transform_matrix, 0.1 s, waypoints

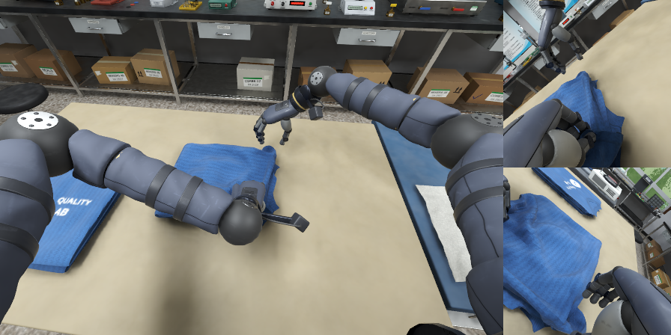R 636 -136 83, 1 4 -100, 23 97 4, 48, tips 15 16 125, 21 78 126, 4 78 126, -13 79 122, -28 80 109. L 427 -57 37, 15 -3 -99, -96 23 -15, 0, tips 22 -55 118, 19 -64 127, 5 -46 121, -12 -51 121, -27 -53 109. Base. Head -7 49. Camera 128 -9 546, 66 -8 -75, -12 -99 0
right matrix: -0.974 0.227 0.008 0.636 0.227 0.973 0.035 -0.136 0.000 0.036 -0.999 0.083; gripper: 0.048; thumb: 0.015 0.016 0.125; index: 0.021 0.078 0.126; middle: 0.004 0.078 0.126; ring: -0.013 0.079 0.122; little: -0.028 0.080 0.109
left matrix: -0.232 -0.962 0.147 0.427 -0.973 0.229 -0.034 -0.057 -0.001 -0.151 -0.989 0.037; gripper: 0.000; thumb: 0.022 -0.055 0.118; index: 0.019 -0.064 0.127; middle: 0.005 -0.046 0.121; ring: -0.012 -0.051 0.121; little: -0.027 -0.053 0.109
base: 0.000 0.000 0.000
head: -0.121 0.849

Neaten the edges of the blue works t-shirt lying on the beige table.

right thumb: 0.015 0.015 0.125; middle: 0.004 0.079 0.125
left matrix: -0.229 -0.960 0.163 0.423 -0.973 0.226 -0.036 -0.057 -0.002 -0.167 -0.986 0.035; thumb: 0.020 -0.076 0.103; index: 0.020 -0.035 0.115; middle: 0.005 -0.046 0.120; ring: -0.013 -0.051 0.121; little: -0.027 -0.054 0.109
base: 0.000 0.000 -0.001
head: -0.104 0.850
